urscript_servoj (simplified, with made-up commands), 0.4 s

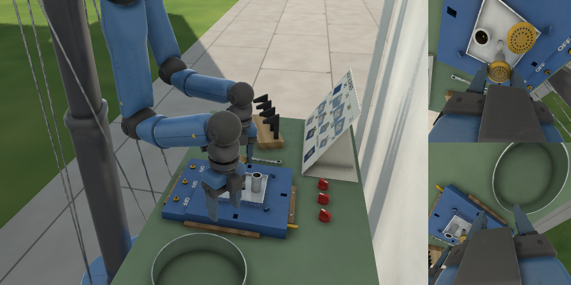R joints 48 -7 120 0 -113 8, 278 -440 180, 0 0 -100, -83 -56 0, 61. L joints -53 19 80 0 -98 -37, 366 -158 129, 0 0 -100, -100 0 0, 51. Torso joints 831. Base. Camera 193 -1091 768, 8 85 -52, 99 -11 -1
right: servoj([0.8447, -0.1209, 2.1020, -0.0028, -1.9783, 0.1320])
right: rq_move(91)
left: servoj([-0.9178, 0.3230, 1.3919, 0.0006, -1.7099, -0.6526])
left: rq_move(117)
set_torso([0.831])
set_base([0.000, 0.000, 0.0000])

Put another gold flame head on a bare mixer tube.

right: servoj([0.8444, -0.1220, 2.1038, -0.0029, -1.9785, 0.1321])
left: servoj([-0.9201, 0.3175, 1.3682, 0.0006, -1.6804, -0.6499])
left: rq_move(154)
set_base([0.000, 0.000, -0.0001])
